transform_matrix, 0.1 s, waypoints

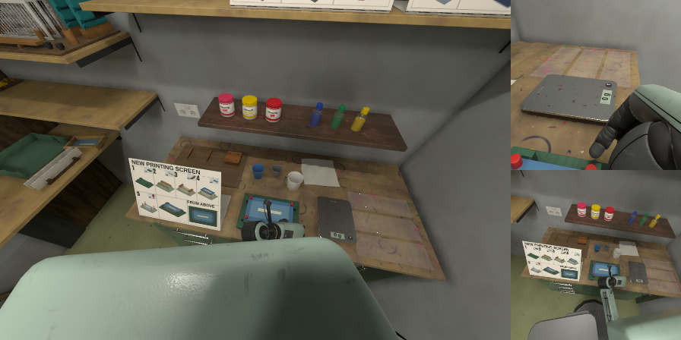R 212 342 80, 19 51 -84, 93 -36 -1, 12, tips 20 34 149, 21 78 150, 8 53 83, -13 50 76. Base. Head 86 52. Camera 36 75 811, 4 62 -78, 100 -7 0
matrix: 0.310 0.931 0.193 0.212 0.780 -0.365 0.508 0.342 0.543 -0.006 -0.839 0.080; gripper: 0.012; thumb: 0.020 0.034 0.149; index: 0.021 0.078 0.150; middle: 0.008 0.053 0.083; ring: -0.013 0.050 0.076
base: 0.000 0.000 0.000
head: 1.499 0.900

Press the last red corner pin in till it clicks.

matrix: 0.326 0.931 0.165 0.220 0.821 -0.365 0.438 0.340 0.468 -0.007 -0.884 0.091; index: 0.020 0.079 0.150; middle: 0.008 0.052 0.086; ring: -0.013 0.049 0.080
base: 0.000 0.000 0.001
head: 1.497 0.900
